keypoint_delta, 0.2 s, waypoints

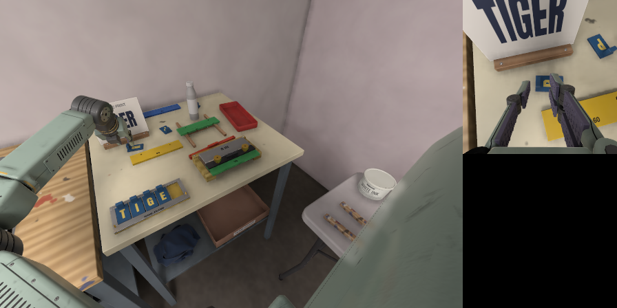R -421 453 596, -18 82 54, 95 0 32, 32. Camera 515, 0 66 75, 100 0 0

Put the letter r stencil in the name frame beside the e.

R496503504500500502500500501
